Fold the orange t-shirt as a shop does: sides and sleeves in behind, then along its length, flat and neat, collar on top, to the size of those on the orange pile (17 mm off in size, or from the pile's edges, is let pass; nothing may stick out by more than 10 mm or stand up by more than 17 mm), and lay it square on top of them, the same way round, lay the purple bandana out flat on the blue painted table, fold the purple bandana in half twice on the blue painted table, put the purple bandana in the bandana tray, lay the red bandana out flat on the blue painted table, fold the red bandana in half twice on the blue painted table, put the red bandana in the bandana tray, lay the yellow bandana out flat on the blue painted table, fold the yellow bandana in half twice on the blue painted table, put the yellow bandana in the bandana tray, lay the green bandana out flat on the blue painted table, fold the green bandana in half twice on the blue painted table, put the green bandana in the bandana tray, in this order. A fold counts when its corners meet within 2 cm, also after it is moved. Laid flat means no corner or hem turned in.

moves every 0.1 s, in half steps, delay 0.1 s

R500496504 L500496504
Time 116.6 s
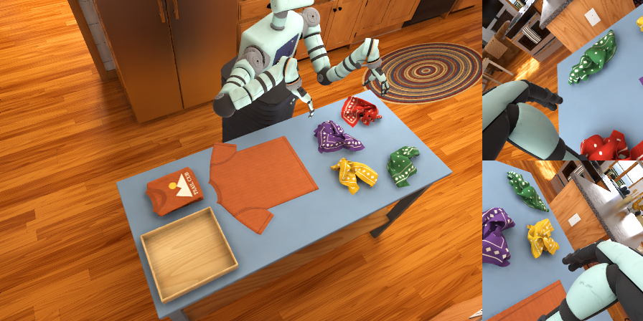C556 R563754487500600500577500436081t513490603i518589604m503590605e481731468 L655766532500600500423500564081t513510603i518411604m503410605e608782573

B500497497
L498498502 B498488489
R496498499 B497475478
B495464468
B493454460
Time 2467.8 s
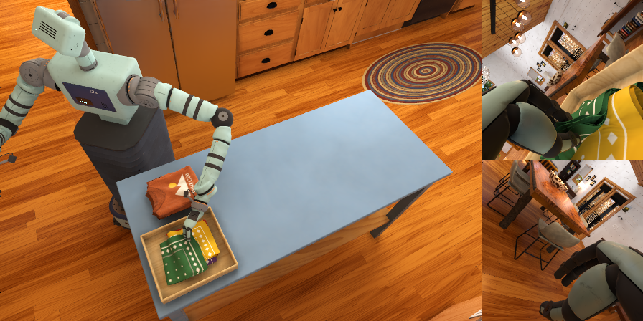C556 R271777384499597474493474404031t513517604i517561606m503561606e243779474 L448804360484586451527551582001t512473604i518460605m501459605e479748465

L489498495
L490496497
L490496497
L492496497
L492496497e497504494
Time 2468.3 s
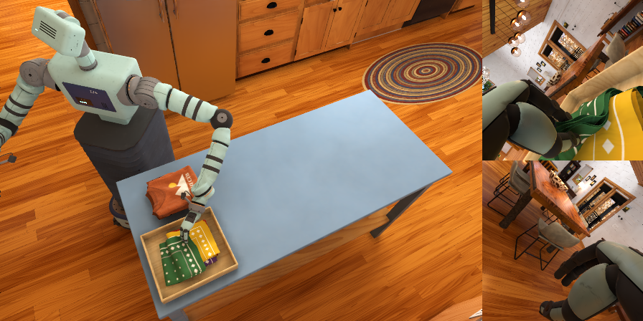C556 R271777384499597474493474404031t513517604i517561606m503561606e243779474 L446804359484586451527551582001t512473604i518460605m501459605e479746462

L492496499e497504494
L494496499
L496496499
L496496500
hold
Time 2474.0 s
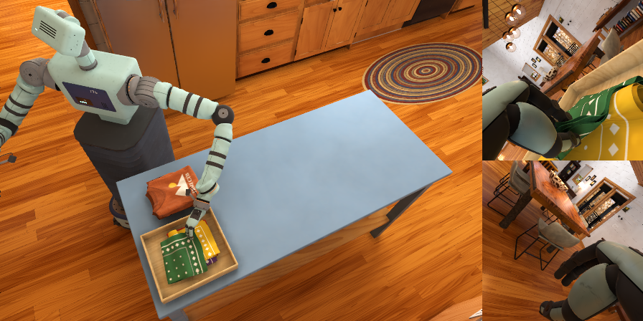C556 R271777384499597474493474404031t513517604i517561606m503561606e243779474 L451803362486588456528547584001t512473604i518460605m501459605e480743465

L500498502
L498500502
L499502504
L499504504502500500500
L500508504
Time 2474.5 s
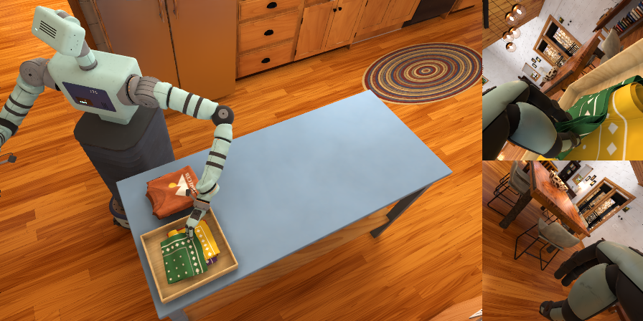C556 R271777384499597474493474404031t513517604i517561606m503561606e243779474 L451804362485588456527547584001t512473604i518460605m502459605e480744465

L500510504
L499510504502500498500
L499510504
L499506504502500500500
L499506504
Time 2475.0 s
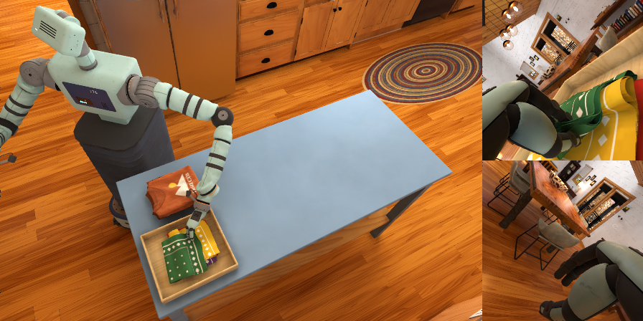C556 R271777384499597474493474404031t513517604i517561606m503561606e243779474 L451808363486589457528545585001t512473604i518460605m502459605e479746464

L499504504
hold
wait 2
Lt502482494i498511495m502506497
L498494500t501489497i499502499m502500499
L498494498t501498500i500491501m501492500
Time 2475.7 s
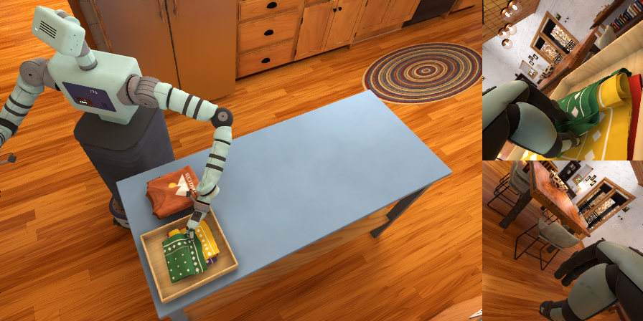C556 R271777384499597474493474404031t513517604i517561606m503561606e243779474 L451809363486590458528545585001t512473604i517460605m502459605e479747465

L498494498t501496500i501492500m501493500
L498494502t501503500i500486500m501488500
L500494504t500508500i500486500m501489500
Lt500508500i500491500
L498496502t500505500m500496500
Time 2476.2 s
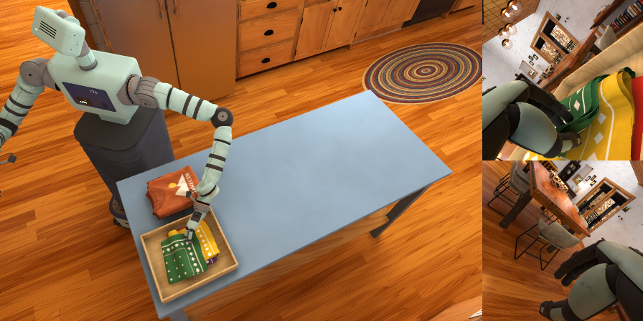C556 R271777384499597474493474404031t513517604i517561606m503561606e243779474 L451808363486590458528545585014t513473604i518447605m503447605e479746464

hold
hold
L500496504
L501494506
L499494506
L499494506t500503500i500497500m500497500
